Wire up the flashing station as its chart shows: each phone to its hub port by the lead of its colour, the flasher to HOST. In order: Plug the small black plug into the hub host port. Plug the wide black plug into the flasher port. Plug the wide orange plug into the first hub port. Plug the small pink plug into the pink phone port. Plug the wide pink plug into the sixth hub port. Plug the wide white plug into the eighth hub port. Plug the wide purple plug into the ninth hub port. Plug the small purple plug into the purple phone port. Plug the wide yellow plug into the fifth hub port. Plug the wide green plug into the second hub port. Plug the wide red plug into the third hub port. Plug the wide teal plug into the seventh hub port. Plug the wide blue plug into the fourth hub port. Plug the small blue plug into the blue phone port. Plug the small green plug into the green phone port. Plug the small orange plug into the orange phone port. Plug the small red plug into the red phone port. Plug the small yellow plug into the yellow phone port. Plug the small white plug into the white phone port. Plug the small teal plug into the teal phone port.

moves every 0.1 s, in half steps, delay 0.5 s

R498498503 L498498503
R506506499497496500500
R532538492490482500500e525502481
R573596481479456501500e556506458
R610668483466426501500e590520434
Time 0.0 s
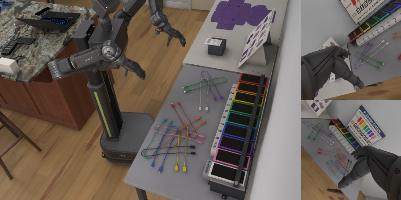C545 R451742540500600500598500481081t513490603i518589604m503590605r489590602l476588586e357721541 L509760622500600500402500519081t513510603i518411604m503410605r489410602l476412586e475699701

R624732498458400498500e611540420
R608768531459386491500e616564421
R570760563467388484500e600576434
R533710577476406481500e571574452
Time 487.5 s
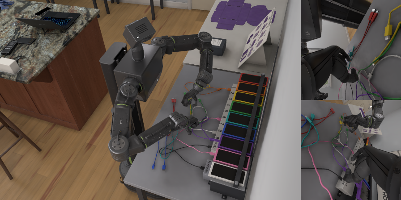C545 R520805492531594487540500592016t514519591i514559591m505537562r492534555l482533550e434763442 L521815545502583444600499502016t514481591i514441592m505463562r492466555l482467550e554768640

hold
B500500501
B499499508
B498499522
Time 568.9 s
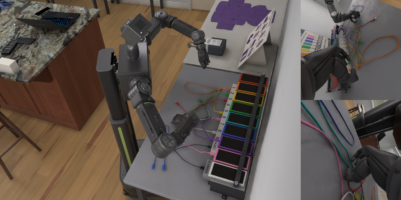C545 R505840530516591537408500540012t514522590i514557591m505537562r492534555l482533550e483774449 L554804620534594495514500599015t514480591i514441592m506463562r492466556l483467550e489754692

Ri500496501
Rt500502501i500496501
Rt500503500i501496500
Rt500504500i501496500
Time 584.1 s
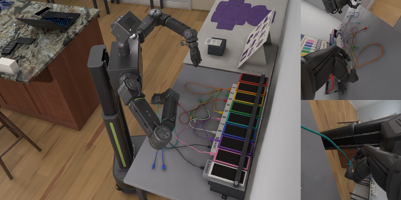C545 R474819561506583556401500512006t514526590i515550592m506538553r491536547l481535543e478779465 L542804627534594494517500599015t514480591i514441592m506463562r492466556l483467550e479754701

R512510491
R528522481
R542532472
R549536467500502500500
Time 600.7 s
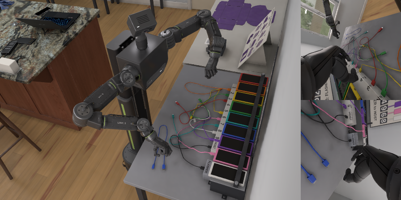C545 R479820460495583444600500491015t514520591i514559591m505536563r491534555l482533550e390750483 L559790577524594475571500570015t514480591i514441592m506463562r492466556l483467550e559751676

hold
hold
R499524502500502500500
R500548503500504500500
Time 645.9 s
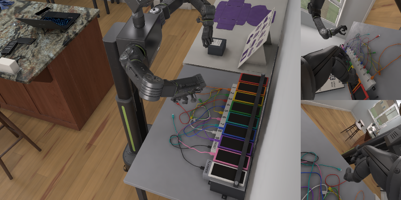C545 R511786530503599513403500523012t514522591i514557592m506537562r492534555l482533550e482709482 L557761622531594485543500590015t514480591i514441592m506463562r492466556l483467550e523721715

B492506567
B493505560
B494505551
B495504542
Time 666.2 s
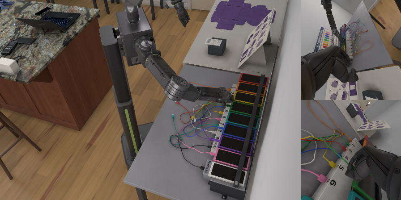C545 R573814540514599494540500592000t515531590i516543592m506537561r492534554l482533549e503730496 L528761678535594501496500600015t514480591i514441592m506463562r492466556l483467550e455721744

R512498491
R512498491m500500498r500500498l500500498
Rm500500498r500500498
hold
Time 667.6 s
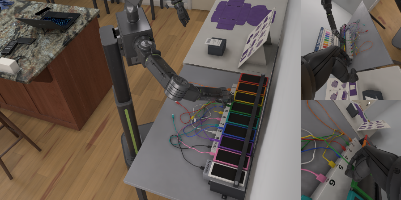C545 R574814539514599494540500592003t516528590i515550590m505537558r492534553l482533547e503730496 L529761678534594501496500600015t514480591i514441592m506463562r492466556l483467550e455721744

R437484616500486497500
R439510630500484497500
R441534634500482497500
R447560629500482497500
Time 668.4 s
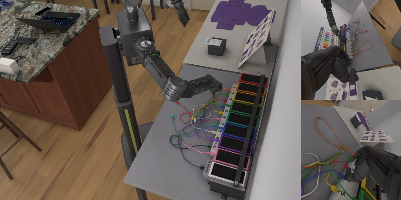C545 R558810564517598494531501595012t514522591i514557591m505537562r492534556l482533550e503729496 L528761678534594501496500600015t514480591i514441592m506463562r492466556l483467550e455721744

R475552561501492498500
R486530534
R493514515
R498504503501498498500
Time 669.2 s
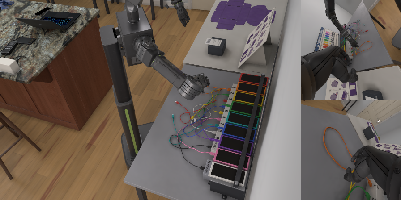C545 R548830591520598496517500598012t514522591i514557591m505537562r492534556l482533550e519746510 L528761678535594501496500600015t514480591i514441592m506463562r492466556l483467550e455721744

hold
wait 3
R503512500500496500500
R506526499498490499500
R510536500498486499500
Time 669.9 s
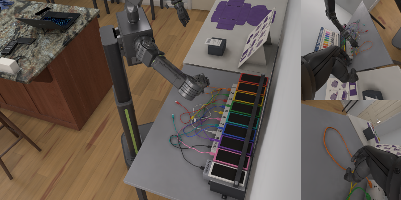C545 R548830591520598497517500599012t514522591i514557591m505537562r492534556l482533550e519746510 L528761678535594501496500600015t514480591i514441592m506463562r492466556l483467550e455721744

R510538500500486500500
R507540501500490500500
R503538500
R498526499
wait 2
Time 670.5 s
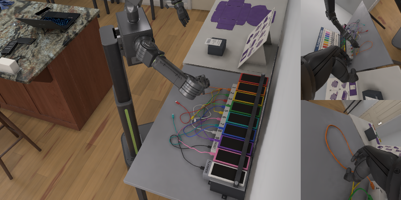C545 R550834592521598497511500599012t514522591i514557591m505537562r492534556l482533550e522746513 L528761678535594501496500600015t514480591i514441592m506463562r492466556l483467550e455721744

hold
hold
Rt501504500i501496501
hold
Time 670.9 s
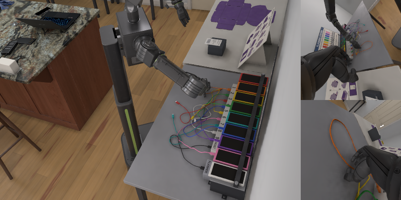C545 R551840592521598498508500600012t514522591i514557591m505537562r492534556l482533550e523748516 L529761678535594501496500600015t514480591i514441592m506463562r492466556l483467550e455721744

R498502499i500496501
Rt500502500i500495501
Rt500502500
Ri501495501
Rt500502500i501495500
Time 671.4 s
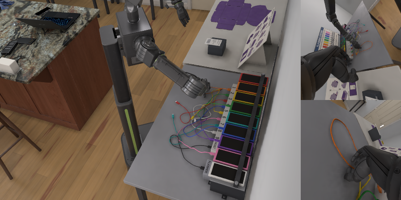C545 R550840592521598498508500600008t515525591i515554591m505537562r492534556l482533550e523748516 L528761678535594501496500600015t514480591i514441592m506463562r492466556l483467550e455721744

Rt500502500
Rt500503500i500496500
Rt500503500i500496500
Rt500504500
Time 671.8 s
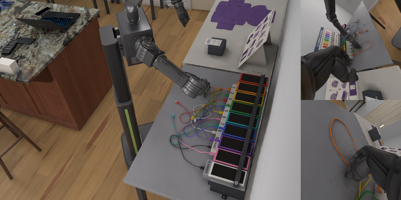C545 R550840592521598498508500600003t515527591i515549591m505537562r492534556l482533550e523748516 L528761678535594501496500600015t514480591i514441592m506463562r492466556l483467550e455721744

Rt500504500i500497500
Rt500504500i501497500
Rt500504500
Rt500505500i501496499
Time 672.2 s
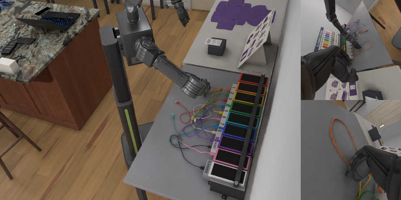C545 R550840592521598498508500600000t515530590i516544591m505537562r492534556l482533550e523748516 L528761678535594501496500600015t514480591i514441592m506463562r492466556l483467550e455721744

Rt500505497i500496497r500500499
Rt501510494i501491494m500500497r500500497l501500498
Rt501514491i502488491
hold
Rm500500497r500500498l501500498
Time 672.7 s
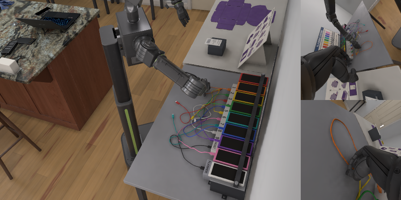C545 R551840592521598498508500600000t515532591i517543592m505537562r492534556l482533550e523748516 L528761678535594501496500600015t514480591i514441592m506463562r492466556l483467550e455721744

Rt502513492r500500498
Rm500500497r500500498l500500498
Rm500500498r500500498l500500498
Rm500500498r500500498l500500498
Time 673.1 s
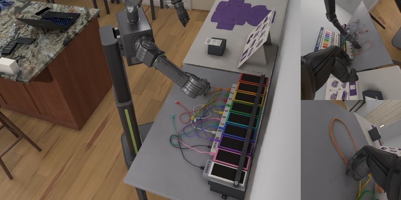C545 R551840591521598498508500600000t515532591i516543591m505537559r492534553l483533548e523748516 L528761678535594501496500600015t514480591i514441592m506463562r492466556l483467550e455721744

Rm500500498r500500498
Rm500500498r500501498l500501498
Rm500500498
Rm500501498
Rr499501499l500501499
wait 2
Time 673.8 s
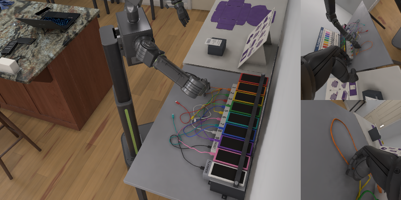C545 R551840592521598498508500600000t515532591i516543591m505537554r492534549l482533544e523748516 L528761678535594501496500600015t514480591i514441592m506463562r492466556l483467550e455721744

R496498499r500501499l500501500
R493494499
R484490500
R474486500t501512493i502490493
R467486500t500508496i501493496e486502486
R464490500t501506497i501494497e486502486
R474494500
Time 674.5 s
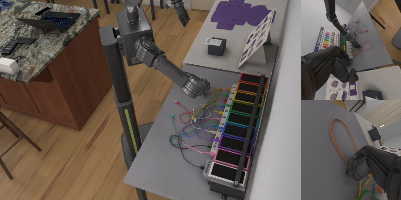C545 R550840591521598498508500600000t515532591i516543591m505538552r492536547l482535543e523748515 L529761678534594501496500600015t514480591i514441592m506463562r492466556l483467550e455721744

R484498500
Rt500507496
hold
hold
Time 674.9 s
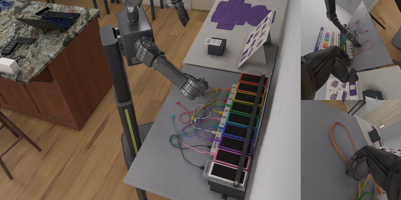C545 R546838592521598498508500600000t515532591i517543592m505538552r492536547l482535543e520749513 L528761678535594501496500600015t514480591i514441592m506463562r492466556l483467550e455721744

hold
hold
R480500500500496500500
R463500499500494500500
R443500498500490500500
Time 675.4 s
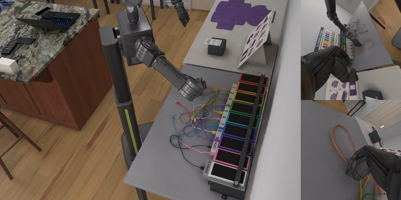C545 R544838592521598498508500600000t515532591i517543592m505538552r492536547l482535543e520749512 L528761678535594501496500600015t514480591i514441592m506463562r492466556l483467550e455721744

R433502498500490500500
R427502499500488500500
R426502498500488500500
R426502498500490500500
R427502496500490500500
R431502497502492501500
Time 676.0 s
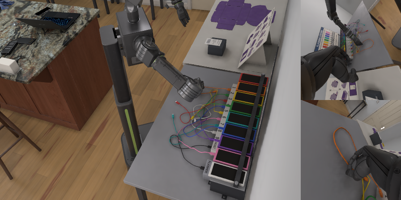C545 R538838592521598499504500600000t515532591i517543592m505538552r492536547l482535543e517750510 L529761678534594501496500600015t514480591i514441592m506463562r492466556l483467550e455721744

R441500497502494501500
R460500496500496500500
hold
hold
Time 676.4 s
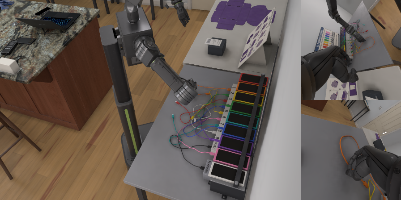C545 R526838591521598500498501600000t515532591i517543592m505538552r492536547l482535543e512752507 L528761678535594501496500600015t514480591i514441592m506463562r492466556l483467550e455721744

R497500500
R497500500
hold
Rt500505497i500496497m500500501r500500501
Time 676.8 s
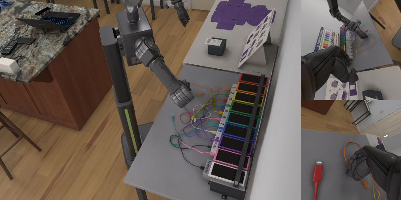C545 R518838591521598501495500600000t515532591i517543592m505538552r492536547l482535543e509754506 L528761678535594501496500600015t514480591i514441592m506463562r492466556l483467550e455721744

R497502500t500499499i499503499m500499504r500500503l501498502
R498504499t499492499i498512500m500500506r500498507l501498504
R498506499t499489501i498514500m500499509r500499505l501498506
Rt499490501i498512500
Rt500495500r500500502l500500503
Ri500502500
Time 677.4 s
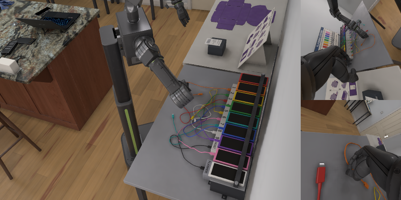C545 R517838591521598501494500600000t515532591i516543591m505538554r492536548l482535543e509754506 L528761678535594501496500600015t514480591i514441592m506463562r492466556l483467550e455721744

hold
R500490500r500500501
R503472500
R522460502500500503500
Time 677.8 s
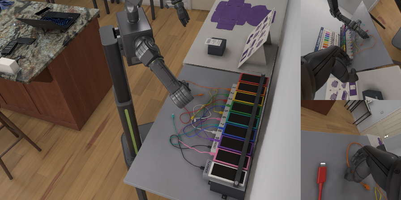C545 R517839591521598501494500600013t514522591i514558591m505537562r492534553l483533549e509754506 L529761678535594501496500600015t514480591i514441592m506463562r492466556l483467550e455721744

R550458501499502504500
R582464503499504507500
R607474503501506508500e566444532
R613480505501506508500e572442541
R602486504499506507500e568444543
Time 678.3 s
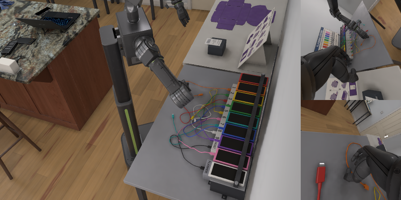C545 R518837591521598501494500600013t514521590i514558591m505537562r492534555l482533550e509752505 L528761678535594501496500600015t514480591i514441592m506463562r492466556l483467550e455721744

R574488502499506504500
R541492499
hold
R504498498
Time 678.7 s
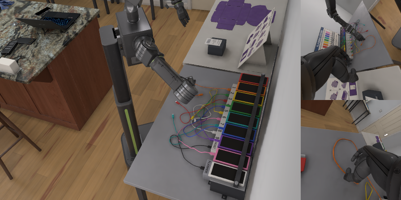C545 R531832592517599501496500600013t514521590i514558591m505537562r492534555l482533550e519744509 L528761678535594501496500600015t514480591i514441592m506463562r492466556l483467550e455721744

hold
hold
hold
hold
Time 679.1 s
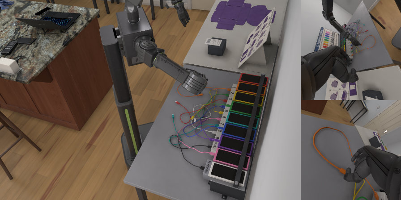C545 R543830592514599500499500600013t514521590i514558591m505537562r492534555l482533550e525739514 L529761678534594501496500600015t514480591i514441592m506463562r492466556l483467550e455721744

hold
hold
hold
R497498500
hold
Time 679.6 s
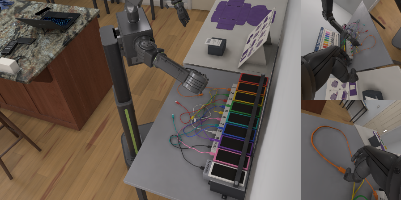C545 R543830592514599500499500600013t514521590i514558591m505537562r492534555l482533550e525739514 L528761678534594501496500600015t514480591i514441592m506463562r492466556l483467550e455721744

hold
R497514498500492500500
R498528493502484501500e531484532
R500538490500478500500e536486541
R506540489500480500500e525502533
R505540494e508522516
R501536496e497536508
R498524499e493526499
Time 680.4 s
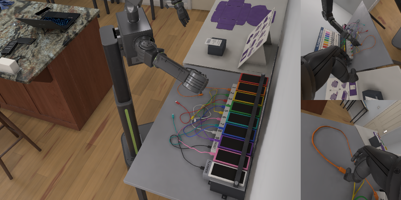C545 R543832592514599501495500600013t514521590i514558591m505537562r492534555l482533550e527738516 L528761678535594501496500600015t514480591i514441592m506463562r492466556l483467550e455721744

hold
hold
hold
hold
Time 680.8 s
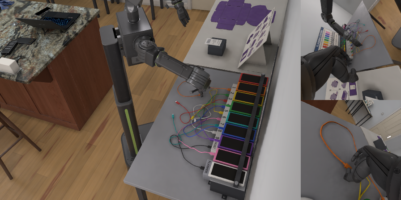C545 R544839591513599502487500599013t514521590i514558591m505537562r492534555l482533550e529740519 L529761678534594501496500600015t514480591i514441592m506463562r492466556l483467550e455721744

R498502499
R498504499e495508496
R498506499i499500501e492516497
R498498499e500500500
R498498499i499501502
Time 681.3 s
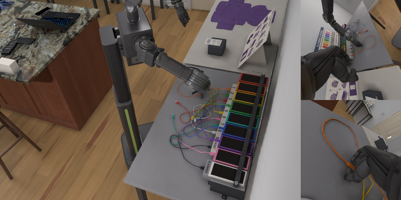C545 R544840591513599502487500599013t514521590i514557591m505537562r492534555l482533550e529742519 L528761678535594501496500600015t514480591i514441592m506463562r492466556l483467550e455721744

hold
hold
hold
hold
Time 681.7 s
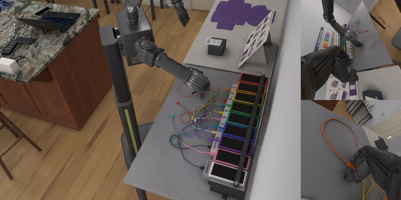C545 R544840591513599502487500599013t514521590i514557591m505537562r492534555l482533550e528743519 L528761678535594501496500600015t514480591i514441592m506463562r492466556l483467550e455721744

Ri500500501
Rt500505500i500495500
hold
R498500499498498499500i500495500e497506498
Ri500495500e497506498
R497500498t500501500i500495500
Rt500501500i500495500
